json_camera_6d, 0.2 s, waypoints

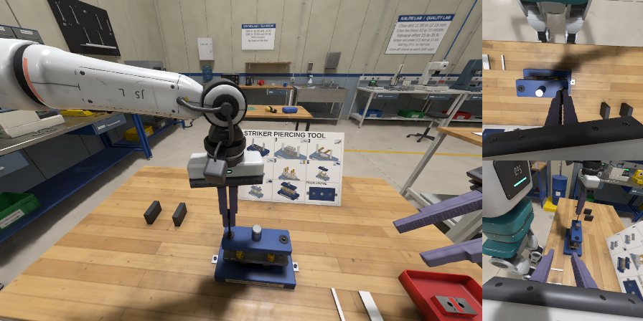R 284 129 259, -76 52 38, 9 -51 86, 45. L -28 136 370, -1 85 52, -100 4 -8, 5. Base. Camera 499, 0 -86 -51
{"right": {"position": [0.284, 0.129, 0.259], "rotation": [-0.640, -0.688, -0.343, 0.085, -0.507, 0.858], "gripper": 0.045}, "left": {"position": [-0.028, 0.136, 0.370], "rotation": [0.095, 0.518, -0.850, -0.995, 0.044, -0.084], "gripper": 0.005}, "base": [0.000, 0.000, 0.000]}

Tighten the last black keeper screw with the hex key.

{"right": {"position": [0.284, 0.128, 0.259], "rotation": [-0.640, -0.688, -0.343, 0.085, -0.507, 0.858], "gripper": 0.045}, "left": {"position": [-0.031, 0.137, 0.370], "rotation": [-0.243, 0.505, -0.828, -0.970, -0.128, 0.206], "gripper": 0.000}, "base": [0.000, 0.000, 0.000]}
